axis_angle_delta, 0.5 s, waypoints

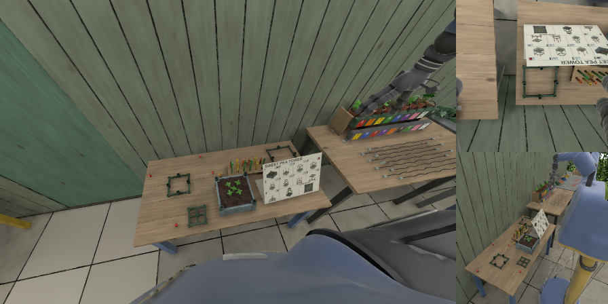R 533 -801 641, 6 10 -99, 4 99 10, 152, tips 0 -92 177, 15 90 178, -15 90 178. Base. Camera 130 -29 1034, 63 -15 -76, -23 -97 -1

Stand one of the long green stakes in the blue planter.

position: -3.1 2.6 -13.6; rotation: 0.96 -0.12 -0.27 8.9
base: 0.0 0.0 0.0
